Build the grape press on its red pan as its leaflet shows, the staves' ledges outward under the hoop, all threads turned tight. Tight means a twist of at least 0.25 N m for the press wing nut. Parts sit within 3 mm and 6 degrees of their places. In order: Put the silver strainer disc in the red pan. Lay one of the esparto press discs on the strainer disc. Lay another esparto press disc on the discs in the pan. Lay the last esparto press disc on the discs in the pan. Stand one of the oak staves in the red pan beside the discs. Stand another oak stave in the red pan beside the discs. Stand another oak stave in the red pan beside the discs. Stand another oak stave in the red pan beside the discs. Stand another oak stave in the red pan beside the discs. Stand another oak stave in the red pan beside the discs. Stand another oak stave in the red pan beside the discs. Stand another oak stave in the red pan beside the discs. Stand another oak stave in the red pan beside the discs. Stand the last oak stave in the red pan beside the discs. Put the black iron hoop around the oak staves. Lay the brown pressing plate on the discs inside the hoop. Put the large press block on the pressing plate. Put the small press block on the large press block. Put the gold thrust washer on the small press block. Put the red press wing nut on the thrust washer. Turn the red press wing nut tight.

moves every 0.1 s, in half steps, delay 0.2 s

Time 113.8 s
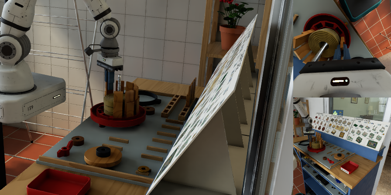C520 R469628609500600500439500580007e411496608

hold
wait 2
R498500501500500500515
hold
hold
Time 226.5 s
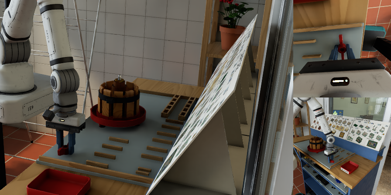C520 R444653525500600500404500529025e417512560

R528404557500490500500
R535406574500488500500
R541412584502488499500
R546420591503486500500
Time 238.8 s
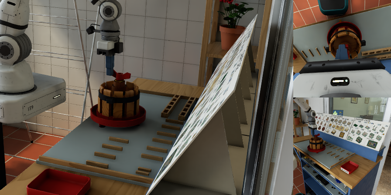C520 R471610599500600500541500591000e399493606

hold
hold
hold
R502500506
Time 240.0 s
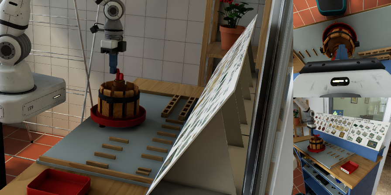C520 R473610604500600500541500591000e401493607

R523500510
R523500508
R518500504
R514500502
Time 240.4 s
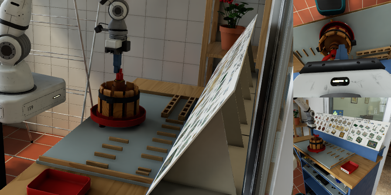C520 R478610606500600500541500591000e405494608

hold
hold
hold
hold
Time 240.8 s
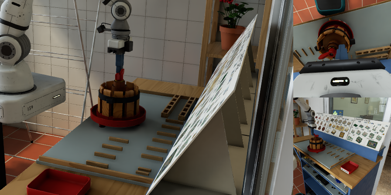C520 R479611607499600500541500591000e406495608

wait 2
R503494500
R498486501
R497464500
R496442498500500500540
R493422500500500500540
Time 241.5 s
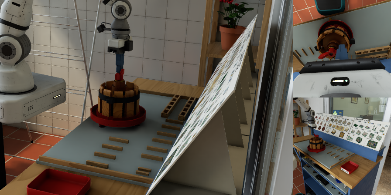C520 R479610607500600500541500591000e405494608

R488414504500500500540
R466416511500500500540
R443428518500500500540
R434442519500500500540
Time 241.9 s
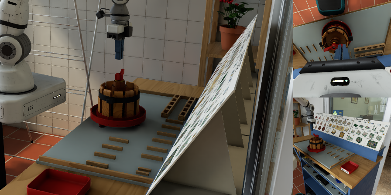C520 R477593607500600500541500591012e391492608

R440452517500500500540
R454468512501500502540
R472480509501500502540
R488492504500500500540
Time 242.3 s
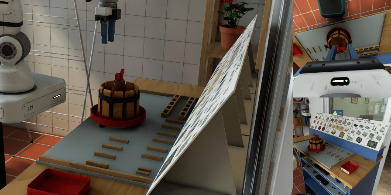C520 R464581611501600500541500591048e375491608

R497498500500500500540
R500500500500500500539
hold
R500500500
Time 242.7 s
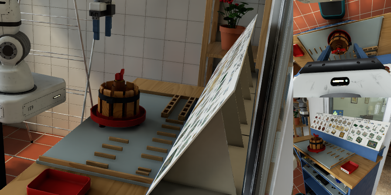C520 R462579612501600500540500591080e373491608

hold
hold
hold
hold
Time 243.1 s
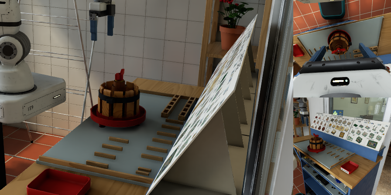C520 R462579612501600500540500591110e373491608

hold
hold
hold
hold
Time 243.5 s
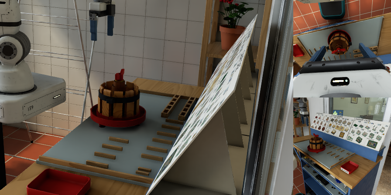C520 R462579612501600500540500591110e373491608

hold
hold
hold
hold
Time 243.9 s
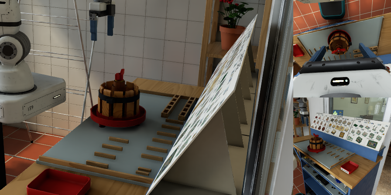C520 R462579612501600500540500591110e373491608

done
